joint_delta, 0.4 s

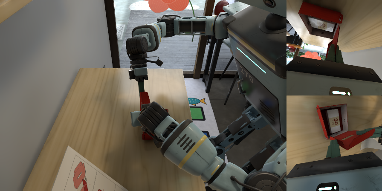R joints 104 42 -75 100 97 -72 56, 526 -113 124, 2 50 -87, 3 87 50, 0. L joints 94 28 -66 91 95 -65 -40, 543 3 123, -1 -71 -71, 100 -3 2, 2. Torso joints 396. Base. Camera 650 540 703, -15 -74 -65, -98 20 -1

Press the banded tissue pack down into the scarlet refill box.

R492521504538499506514501 L500501498504493506511498 B500500500
